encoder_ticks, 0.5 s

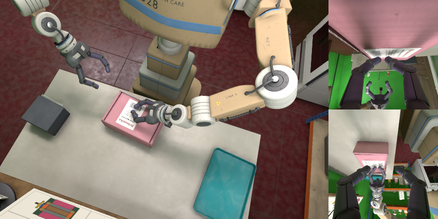R joints 101 48 -100 116 -50 14 -14, 371 -138 173, 3 57 -82, -100 5 -1, 60, tips 0 -39 146, 0 38 147. L joints 93 25 -123 92 -10 20 -18, 408 14 94, -4 -76 -64, 100 -5 0, 8, tips 0 12 146, 0 -12 147. Torso joints 480. Base. Camera 650 189 854, -35 -9 -93, -39 92 6
3196,2595,907,3372,1477,2207,1888,60,0,-39,146,0,38,147,3102,2336,643,3095,1933,2271,1843,8,0,12,146,0,-12,147,480,0,0,2048

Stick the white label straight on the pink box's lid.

3212,2605,907,3364,1454,2232,1877,60,0,-39,146,0,38,147,3097,2339,653,3138,1925,2229,1847,8,0,13,146,0,-13,147,480,0,0,2048
